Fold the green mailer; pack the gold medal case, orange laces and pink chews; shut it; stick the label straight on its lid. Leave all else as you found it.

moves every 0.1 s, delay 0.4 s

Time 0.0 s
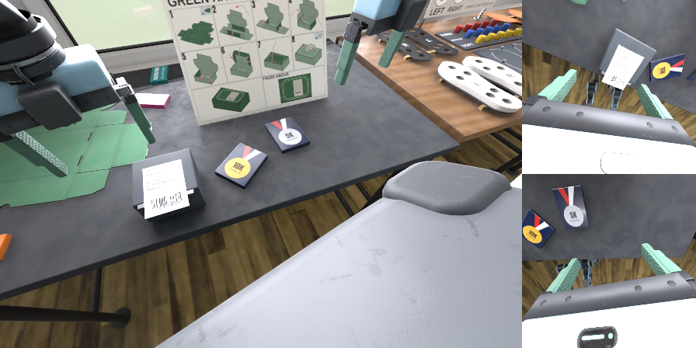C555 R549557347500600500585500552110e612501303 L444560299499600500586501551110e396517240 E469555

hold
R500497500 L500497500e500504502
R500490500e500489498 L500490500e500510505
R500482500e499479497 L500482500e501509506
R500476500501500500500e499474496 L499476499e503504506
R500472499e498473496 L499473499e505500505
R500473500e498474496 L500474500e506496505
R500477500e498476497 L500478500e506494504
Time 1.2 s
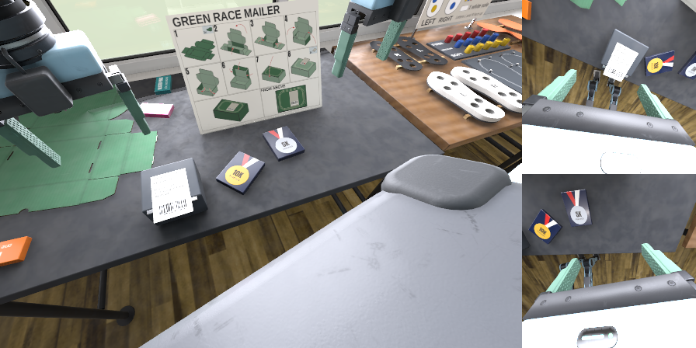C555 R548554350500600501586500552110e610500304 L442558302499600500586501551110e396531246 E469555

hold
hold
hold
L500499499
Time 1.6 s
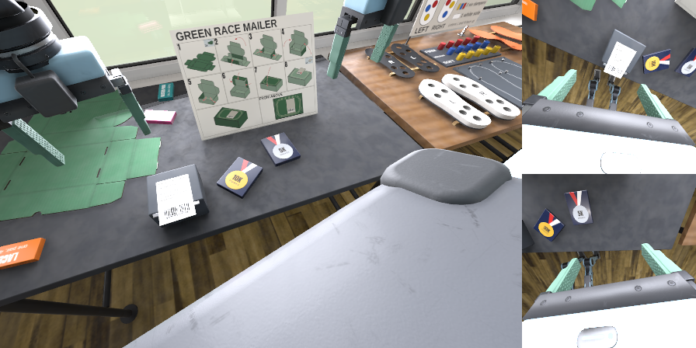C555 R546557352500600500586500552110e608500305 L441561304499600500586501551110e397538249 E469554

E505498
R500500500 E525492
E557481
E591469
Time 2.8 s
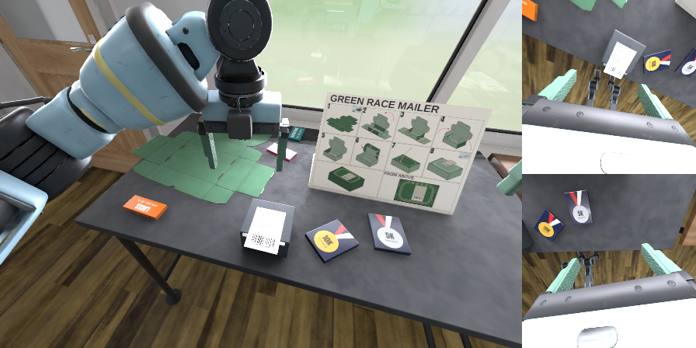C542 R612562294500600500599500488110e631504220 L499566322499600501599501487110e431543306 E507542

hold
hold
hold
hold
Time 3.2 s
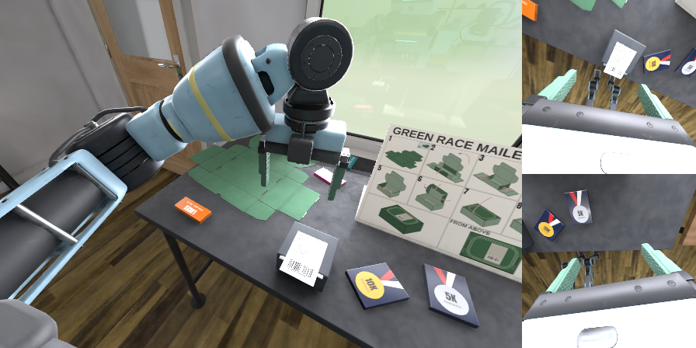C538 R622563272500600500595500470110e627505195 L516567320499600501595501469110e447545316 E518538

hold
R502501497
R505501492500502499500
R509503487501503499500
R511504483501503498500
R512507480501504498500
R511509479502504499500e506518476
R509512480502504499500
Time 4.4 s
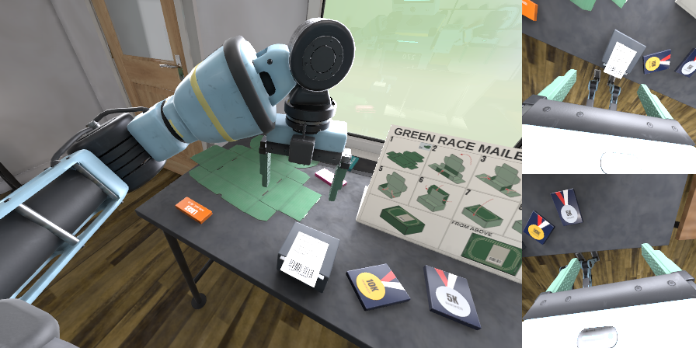C538 R628566262502600503593499463110e630513184 L517567320499600501595501468110e447545317 E518538

R490517499504499499500
R486515503505498498500e505534500
R485512507505497498500e505533504
R484509510505496498500e505531508
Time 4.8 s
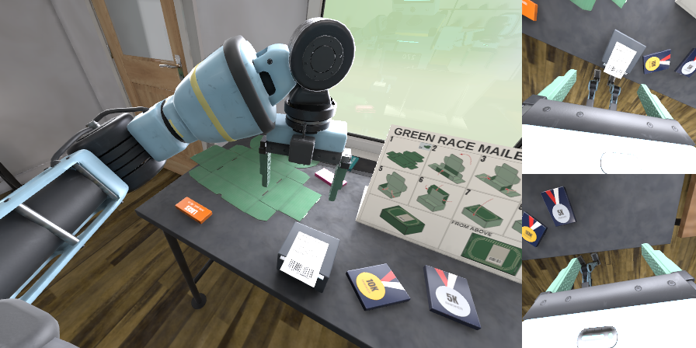C538 R629573255504600508592499460110e634527175 L517567320499600501595501468110e447545317 E518538

R484507510505496498500
R485504511505497498500
R487503509504497499500e502518509
R491500507503498499500e501506507
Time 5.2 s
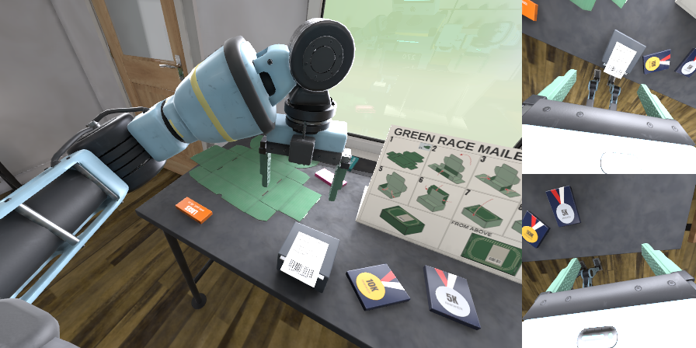C538 R624579257506599516593500463110e636542175 L517567320499600501595501468110e447545317 E518538

R495499504502499499500e501503502
R498499502501499500500e500502502
hold
hold
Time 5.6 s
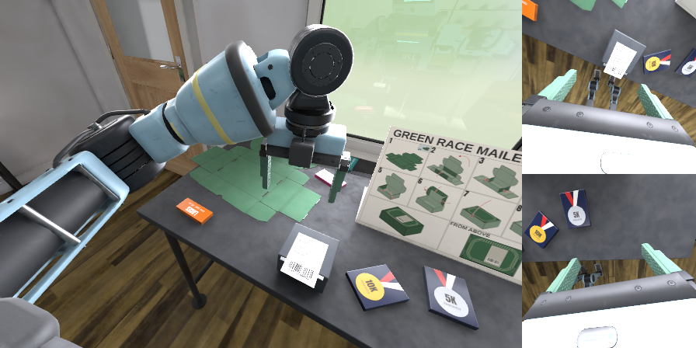C538 R618583261508597522594500467110e637554179 L517568320499600501595501468110e447546317 E518538

hold
L485511510500511498496e475498502
L470522520501522496492e453494503
L461526525502527496500e443491500
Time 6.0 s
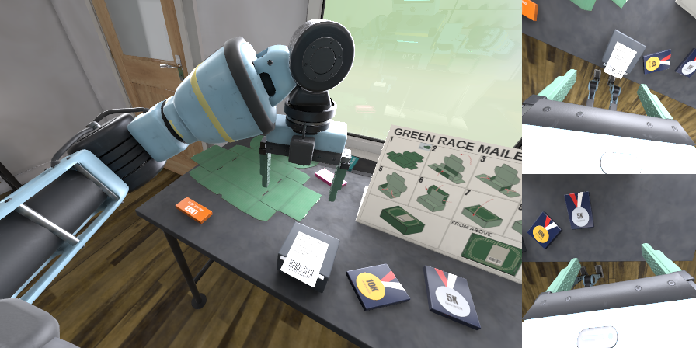C538 R616581262508597524595500469110e637553180 L517567320499600501595501468110e447545317 E518538

L461526525502528496495e446493496
L463524524502527495500e452503494
L463527524501527496496e458515493
L463527524501528496500e464518492
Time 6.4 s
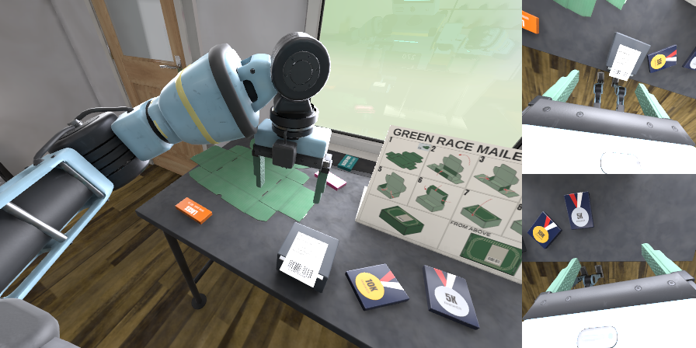C538 R616581262508597525595500469110e637553180 L511572324502600501589499454102e437544318 E518538

L462526525502528496496
L462527524502527496500
L462527524502527496496
L463526524502528496500
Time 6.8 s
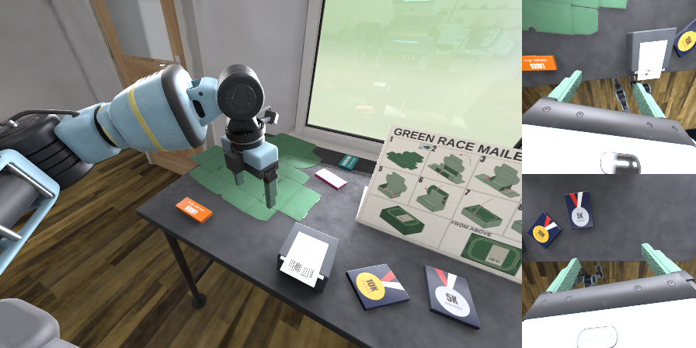C538 R616581262508597524595500469110e637553180 L497582333508600501567495426093e417545316 E518538

L463526524501528496495
L463526523501527496500
L463527523502528496496e487507492
L463527523502528496500
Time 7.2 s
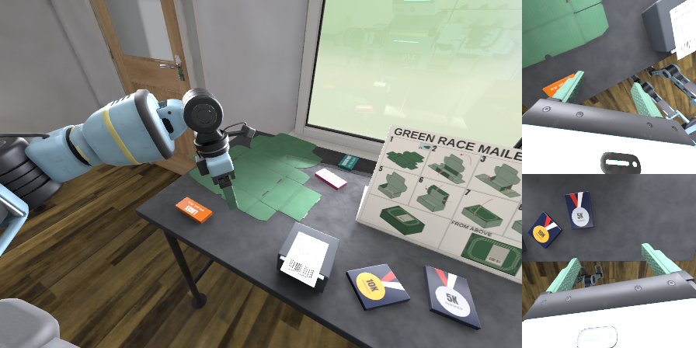C538 R616581262508597524595500469110e637553180 L481593343514599498531494405085e403552311 E518538

L463526524502528496496
L463527524502528496500
L465525522502526496500
L478516513501516497500
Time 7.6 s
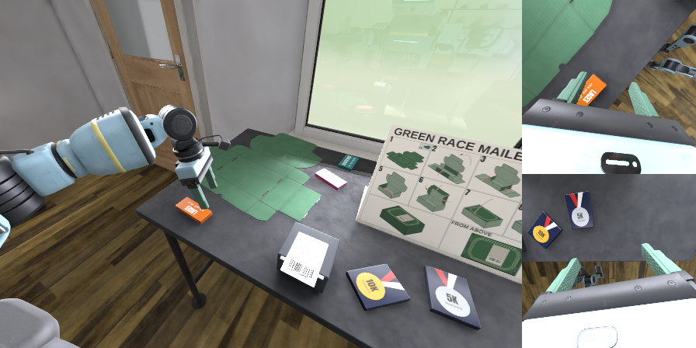C538 R616581262508597524595500469110e637553180 L463606355519598492485495401076e396557307 E518538

L493505504501506499500
L501500500
hold
L500501500
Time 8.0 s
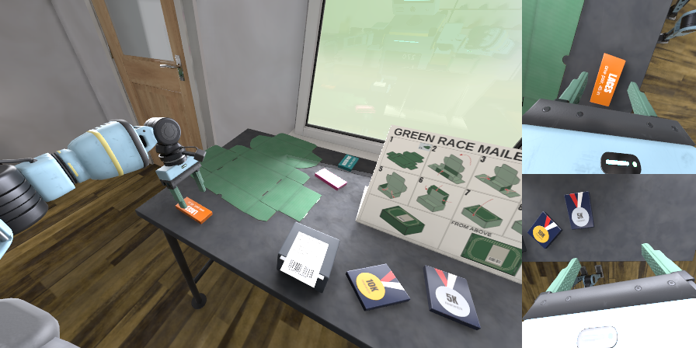C538 R616581262508597524595500469110e637553180 L447617365521597486447499415072e396561307 E518538

L499509499500501500500
L499518498500502500500
L500526498500502500500
L500527499
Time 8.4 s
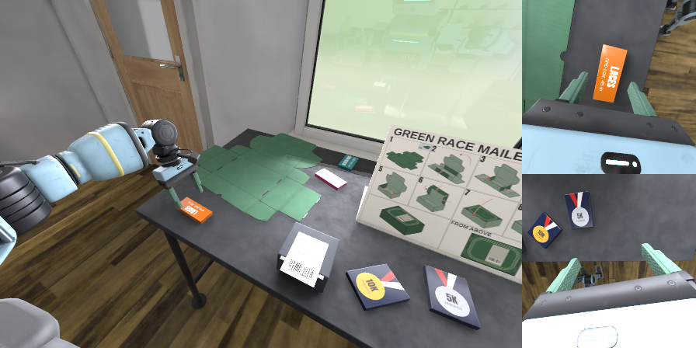C538 R616581262508597524595500469110e637553180 L445618366521597485443500418072e397562307 E518538

L499518500
hold
hold
L500499500500500500460
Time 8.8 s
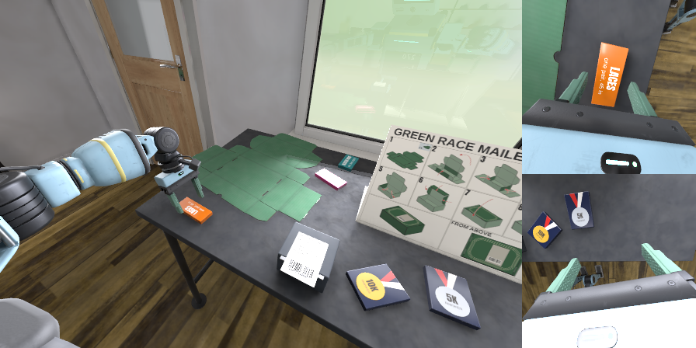C538 R616581262508597524595500469110e637553180 L445625366521597485441500419072e397564306 E518538

L500500500500500500460
L500500500500500500460
L500500500500500500460
L500500500500500500490
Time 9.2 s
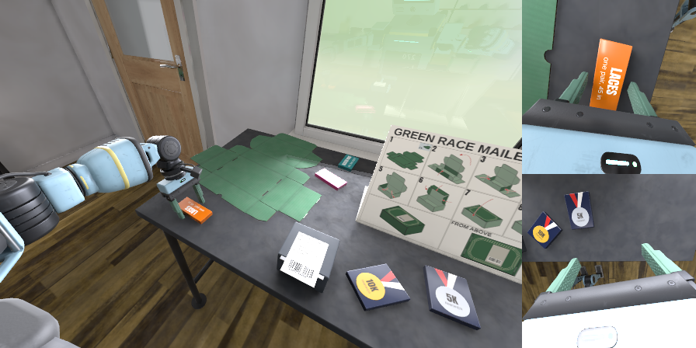C538 R616581262508597524595500469110e637553180 L445630366521597485441500419072e398566306 E518538

L500500500500500500490
L500500500500500500490
hold
L500497500
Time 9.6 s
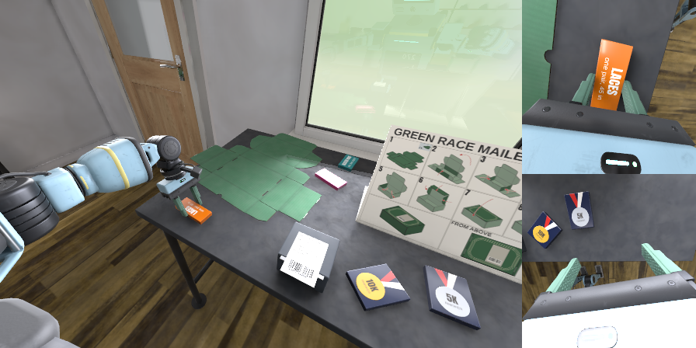C538 R616581262508597524595500469110e637553180 L445630366521597485441500419048e398566306 E518538

L500483500e497488502
L500470500e495484501
L500476500
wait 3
L522491490500496500500
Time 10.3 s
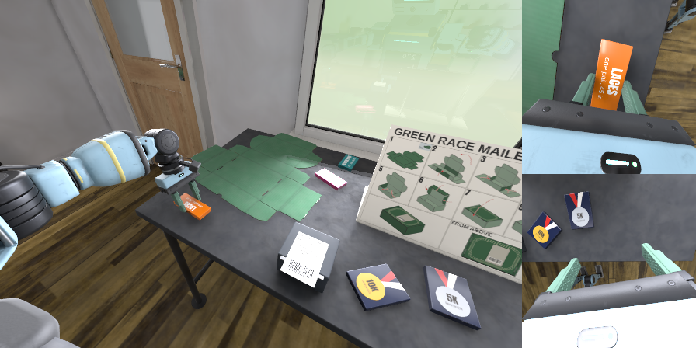C538 R616581262508597524595500469110e637553180 L445625366521597485441500419048e397562306 E518538

L544483479500492500500
L554479474500490500500
L554480474500490500500e509495506
L553481475500490500500e513493508
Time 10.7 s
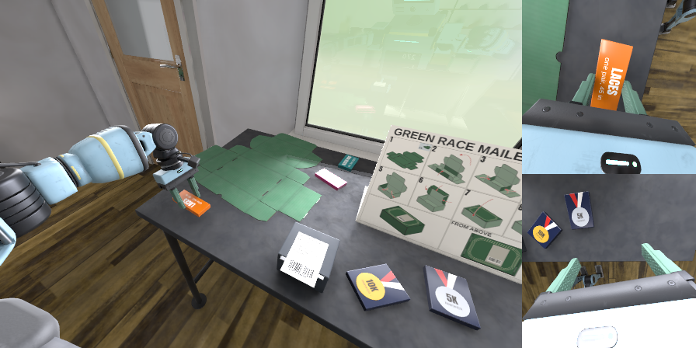C538 R616581262508597524595500469110e637553180 L445621366521597485441500419048e396562306 E518538

L553481475499490500500e519495510
L553481474499490499500e521495510
L554482474500490499500
L555485474500490500500
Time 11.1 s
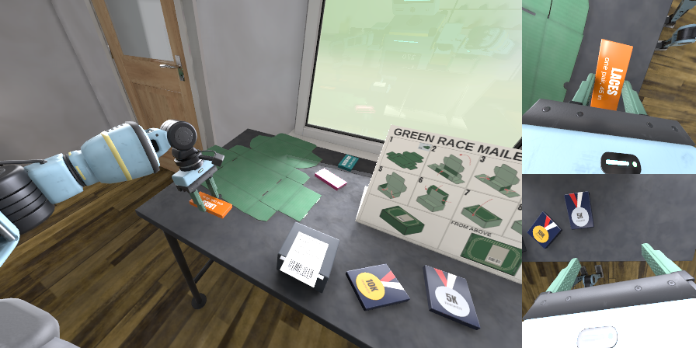C538 R616581262508597524595500469110e637553180 L465613356522597488453500412048e398561308 E518538

L555488474499490500500
L555491473499490500500
L555493472500490499500e539497508
L556494472500490499500e542495506
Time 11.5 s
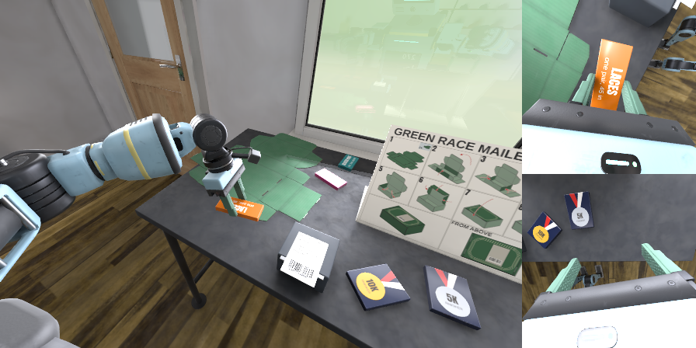C538 R616581262508597524595500469110e637553180 L485606346524597491465500406048e407558312 E518538

L556495472500490500500e547495504
L555496473500491500500e550497501
L555497472500491500500e551497498
L556499472500490499500e552497494
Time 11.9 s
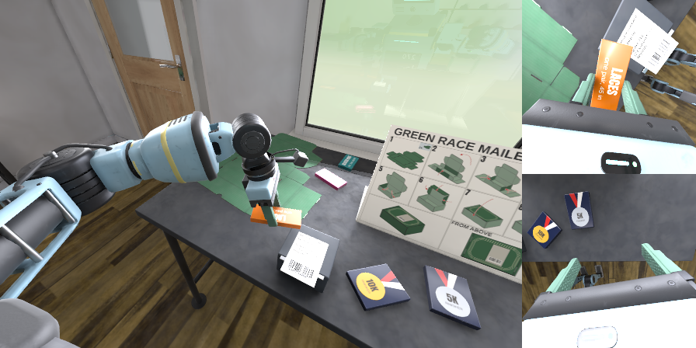C538 R616581262508597524595500469110e637553180 L512601333525597495480500402048e424557316 E518538

L555503472500490499500
L554509474500490500500
L551518475500490500500
L543529479500490500500
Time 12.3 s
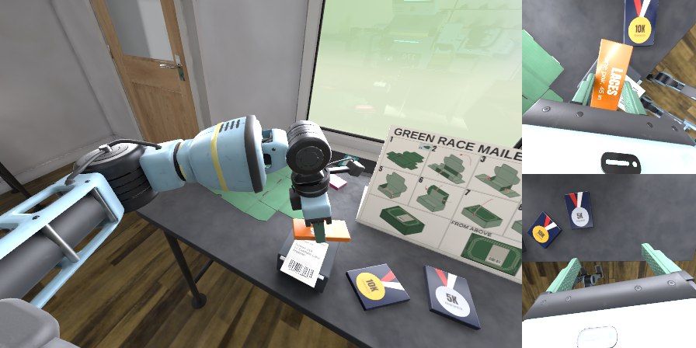C538 R616581262508597524595500469110e637553180 L535599321525597499495500400048e445555317 E518538

L533539485500492500500
L518542492500495499500e517518488
L506539498
L499531501
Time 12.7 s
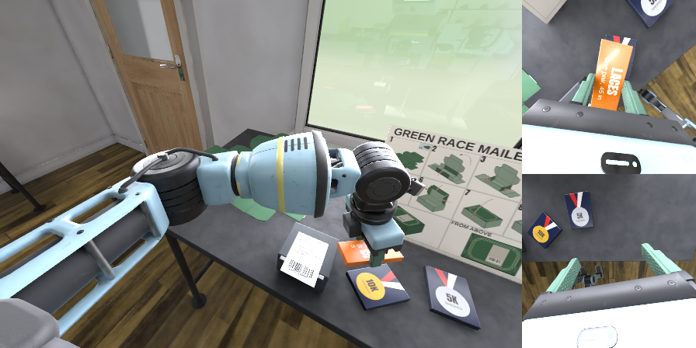C538 R616581262508597524595500469110e637553180 L559603309525597502510500400048e468557310 E518538

L499524500
R500500500 L499513501
hold
hold
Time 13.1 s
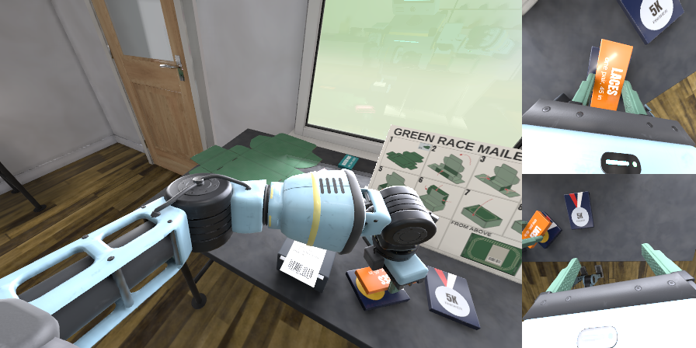C538 R616581262508597524595500469110e637553180 L568620305525597505518500402048e477564305 E518538

L500500500
R499501502500499500484
R496506515499490497500e501525524 L500501500
R493511529498480494476e500535542 L500502500500500500518
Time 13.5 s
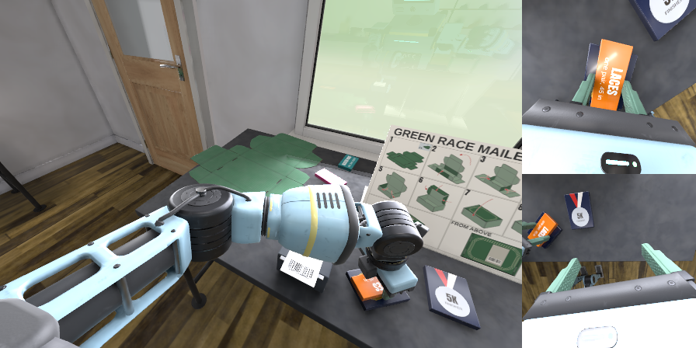C538 R616581262508597524595500469110e637553180 L568626305526597505518500402048e477568304 E518538

R491514538498475492500e498528547
R490514538497475492482e497516543 L500499500
R490513537497475492500e495510541 L499480500
R490513538498474492483e495506535 L498460500
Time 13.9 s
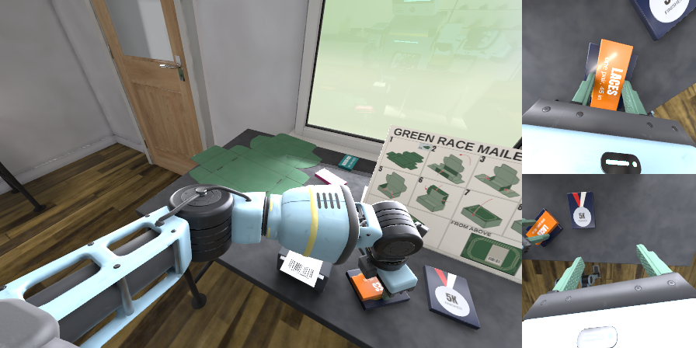C538 R615583266508597525598497479088e637558184 L568626305526597505518500402048e477568304 E518538

R491514537498474492500e493505533 L496449502
R490515537498474492483 L493448504500501501487
R490514537498474492500 L482464520503505502500
R491514538498474492482 L470484537505509503478e475486514
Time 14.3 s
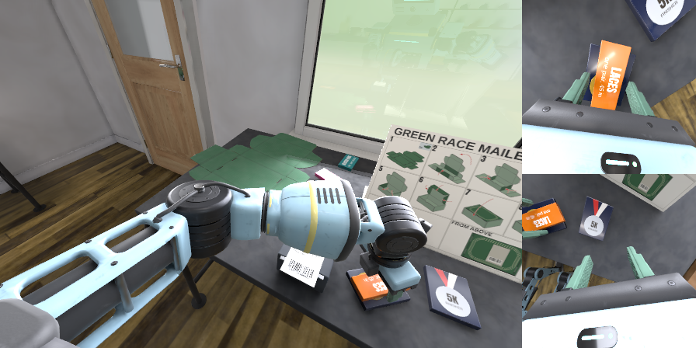C538 R611588282510597524598485517056e636566203 L567621305526596505518500402066e476567304 E518538

R491514538498474492500 L462495548506511504500e469490515
R490514538498474492482 L461498550506511504488e469493513
R491514537498474492500 L461499550507511504500e470494511
R491513536498476492500 L461501550507512505488
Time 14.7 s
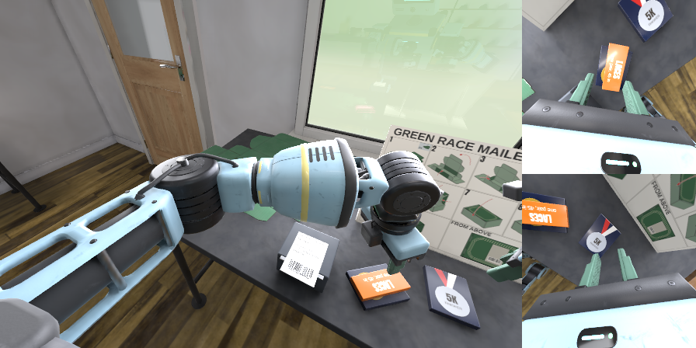C538 R607595299512596525581476553026e632570218 L562603311524597507513503401047e473556308 E518538

R494508524499484495500 L461502550507512505500
L462503549507511504484
L461503549507511504500
L462504549507511504500
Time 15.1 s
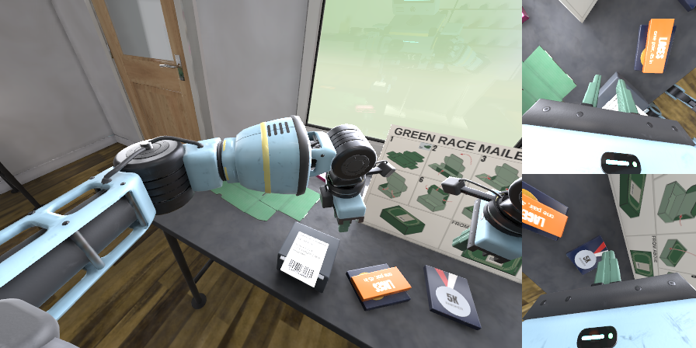C538 R604600315514596526552471580000e626571231 L545602332520597512496513401022e460553314 E518538

L462506549507511504500e480498502
L461507549507511504500e483498502
L462507550507511504500e487500501
L464508547507511504500e491502501
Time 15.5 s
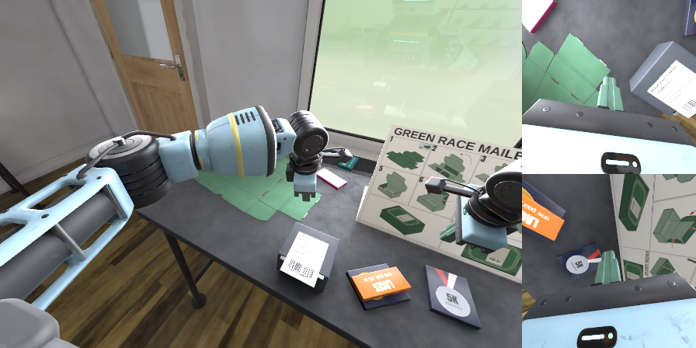C538 R603601319514595527543470585000e624571236 L531603351517597517480521404000e449552316 E518538

L476504530505507503500
L490501511
hold
hold
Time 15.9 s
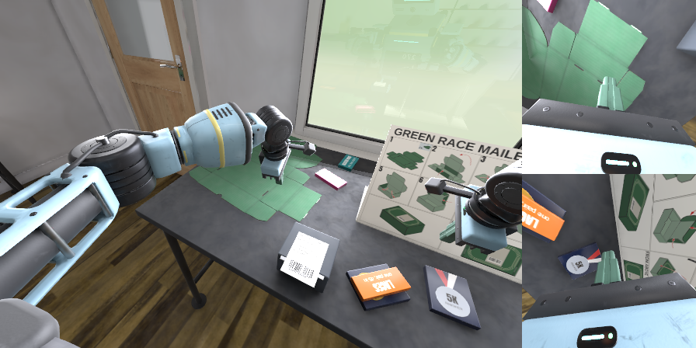C538 R603602319514595527544469585000e624571236 L513606375514596525461529412000e442552317 E518538

L501500500
hold
hold
B501502499
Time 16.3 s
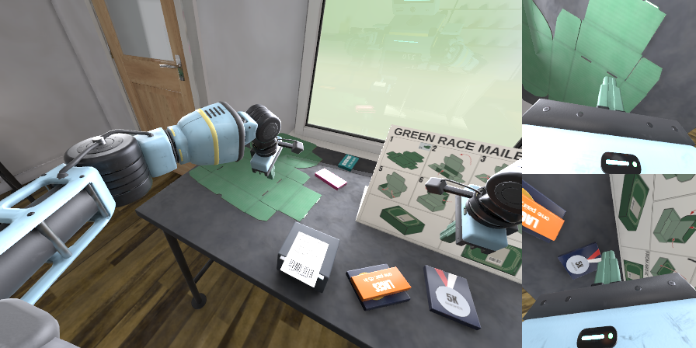C538 R603602319514595527544469585000e624571236 L508606380514595528457531415000e440553317 E518538

B502505499
B503508498
B504511497
B505514496
B506517496
B507519495
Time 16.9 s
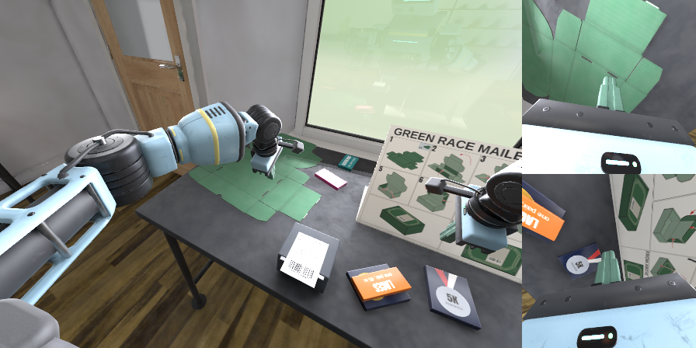C538 R603602319514595527544469585000e624571236 L508606380513595528457531415000e440553318 E518538

B508521494
B509523494
B509526494
B510528493
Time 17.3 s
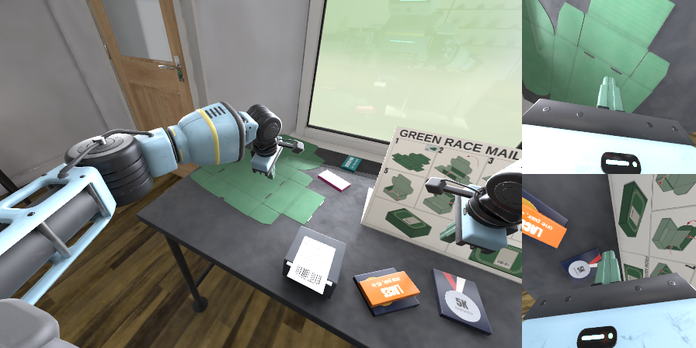C538 R603602319514595527544469585000e624571236 L508606380513595528457531415000e440553317 E518538

B511530492
B512532491
B513534491
B513535491
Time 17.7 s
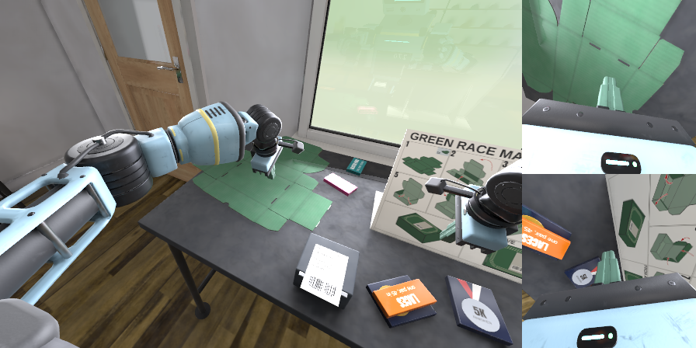C538 R603602319514595527544469585000e622571236 L508606380513595528457531415000e439553318 E518538

B513536490
B514537490
B514538490
B515539490
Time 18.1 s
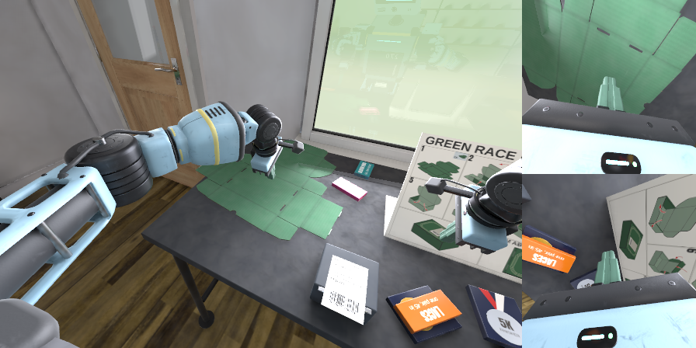C538 R603602319514595527544469585000e624571236 L508606380514595528457531415000e440552317 E518538

B515540490
B515540489
B515540489
B515540489
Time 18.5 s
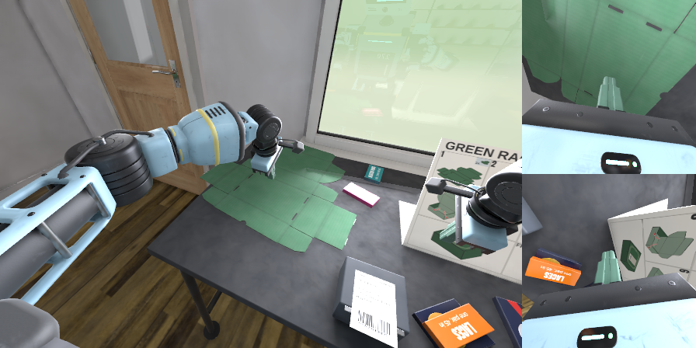C538 R603602319514595527544469585000e624571236 L508606380513595528457531415000e440553317 E518538

B515540490
B515539490
B514539490
B514538490
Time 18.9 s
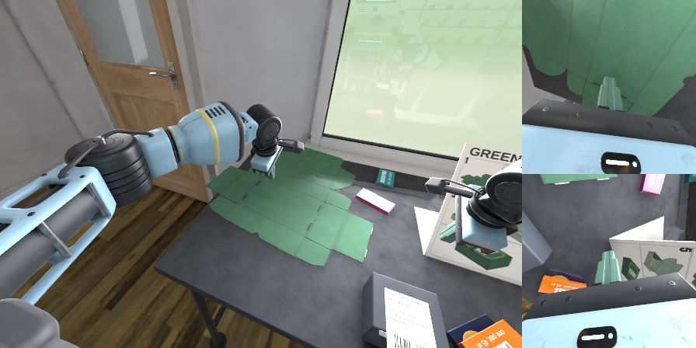C538 R603602319514595527544469585000e622571236 L509607380514595528457531415000e439552319 E518538

B514537490
B513536490
B513535491
B512533491
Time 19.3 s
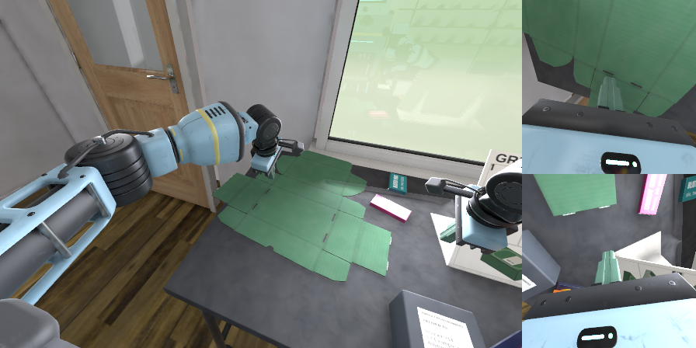C538 R603602319514595527544469585000e624571236 L509607380514595528457531415000e440552317 E518538

B512531492
B511529492
B510527493
B509525493
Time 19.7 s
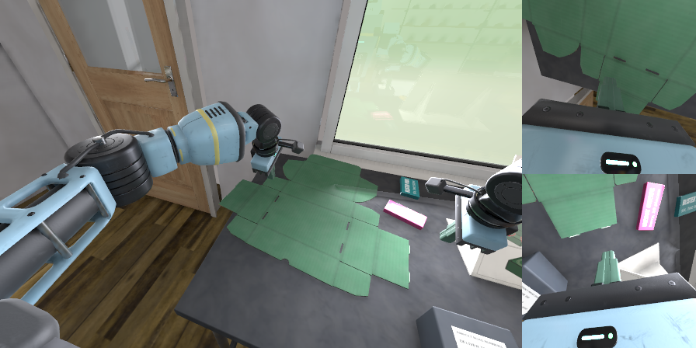C538 R603602319514595527544469585000e624571236 L509606380514595528457531415000e440553317 E518538

B508523494
B508521495
B507518496
B506515496
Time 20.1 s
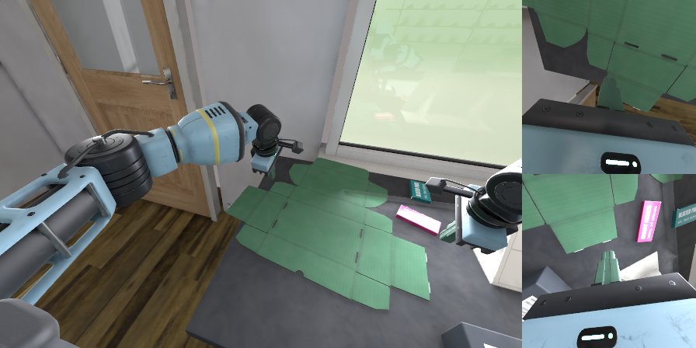C538 R603602319514595527544469585000e624571235 L509607380514595528457531415000e440552317 E518538

B504512496
B503510497
B502507498
B502504499
